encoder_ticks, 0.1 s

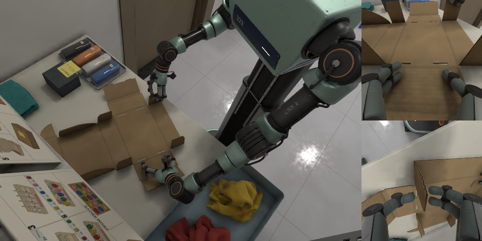R joints -28 10 104 26 -56 -97, 324 -224 59, 34 26 -91, -8 97 25, 24, tips 0 -21 129, 12 20 131, -12 20 131. L joints 20 0 31 64 -67 -39, 438 51 21, 5 -82 -57, -100 1 -9, 82, tips 0 51 145, 12 -48 146, -12 -48 146. Torso joints 921. Base. Camera 651 415 1080, -33 -40 -86, -88 45 12
1734,2159,3226,2344,1409,947,24,0,-21,129,12,20,131,-12,20,131,2270,2054,2399,2771,1290,1600,82,0,51,145,12,-48,146,-12,-48,146,921,0,0,2048

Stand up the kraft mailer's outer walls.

1736,2160,3229,2342,1403,950,18,0,-17,129,12,16,131,-12,15,131,2276,2052,2370,2771,1313,1577,80,0,48,146,12,-48,147,-12,-48,147,919,0,0,2048
